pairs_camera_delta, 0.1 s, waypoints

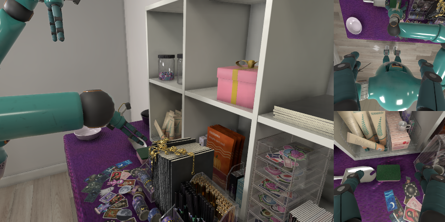R -124 99 904, 67 57 48, 40 27 -87, 115, tips 0 -67 145, 12 66 147, -12 66 147. L -356 -247 703, 1 95 31, 49 26 -83, 126, tips 0 75 145, 12 -74 147, -12 -74 147. Camera 1258, -1 -95 -31

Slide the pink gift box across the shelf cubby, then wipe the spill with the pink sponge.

done
